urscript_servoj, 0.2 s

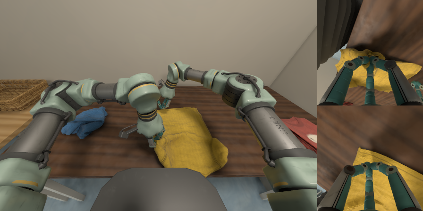R joints 96 13 -100 61 -94 87 -71, 617 -18 865, 0 29 -96, 0 -96 -29, 0, tips 0 -6 146, 5 6 145, -9 2 147. L joints 91 19 -76 126 -122 118 128, 345 21 912, 0 -9 -100, 50 86 -8, 1, tips 0 6 147, 6 -6 148, -9 -5 142. Torso joints 254. Base. Head 0 40. Camera 112 0 1299, 76 0 -65, 0 -100 0
servoj([1.6762, 0.2238, -1.7431, 1.0590, -1.6458, 1.5212, -1.2327]) # right
rq_move(255) # right
set_thumb([0.000, -0.006, 0.146]) # right
set_index([0.005, 0.006, 0.145]) # right
set_middle([-0.009, 0.002, 0.147]) # right
servoj([1.5896, 0.3363, -1.3289, 2.2003, -2.1375, 2.0667, 2.2286]) # left
rq_move(253) # left
set_thumb([0.000, 0.006, 0.147]) # left
set_index([0.006, -0.006, 0.148]) # left
set_middle([-0.009, -0.005, 0.142]) # left
set_torso([0.254])
set_base([0.000, 0.000, 0.0000])
set_head([0.0005, 0.6994])

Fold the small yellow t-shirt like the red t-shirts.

servoj([1.6786, 0.2158, -1.7476, 1.0576, -1.6504, 1.5230, -1.2174]) # right
rq_move(246) # right
set_thumb([0.000, -0.012, 0.146]) # right
set_index([0.010, 0.009, 0.146]) # right
set_middle([-0.011, 0.007, 0.147]) # right
rq_move(183) # left
set_thumb([0.000, -0.026, 0.122]) # left
set_index([-0.033, 0.019, 0.107]) # left
set_middle([0.018, 0.011, 0.119]) # left
set_base([0.000, 0.000, 0.0001])
